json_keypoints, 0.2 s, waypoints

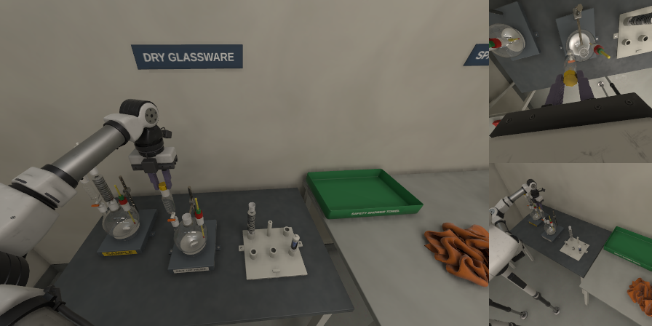R 705 220 365, -1 0 -100, 2 -100 0, 25. Base. Camera 258 -5 741, 82 -5 -56, -6 -100 0
{"arm": {"points": [706.0, 220.2, 484.9, 704.5, 243.0, 364.9, 705.3, 197.6, 364.9]}, "base": [0.0, 0.0, 0.000]}

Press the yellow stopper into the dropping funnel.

{"arm": {"points": [705.8, 220.4, 471.1, 704.5, 230.3, 351.1, 704.9, 210.3, 351.2]}, "base": [0.0, 0.1, 0.000]}
